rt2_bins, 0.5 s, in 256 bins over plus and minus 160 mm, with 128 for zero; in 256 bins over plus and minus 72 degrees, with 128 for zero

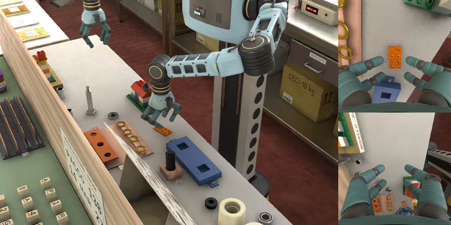R 406 -316 197, 0 0 -100, -96 29 0, 40, tips 19 -28 131, 19 28 131, -19 27 131, -19 -27 131. L 451 88 32, 0 0 -100, -100 3 0, 38, tips 19 27 111, 19 -27 111, -19 -27 112, -19 27 112. Base. Camera 1256 957 899, -57 -59 -57, -71 70 -2

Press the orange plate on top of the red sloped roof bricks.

0 128 128 128 128 128 128 164 128 128 128 128 128 128 128 128 128 128 128 128 127 128 106 128 128 129 169 128 128 128 128 128 128 128 128 128 128 128 128 128 128 128
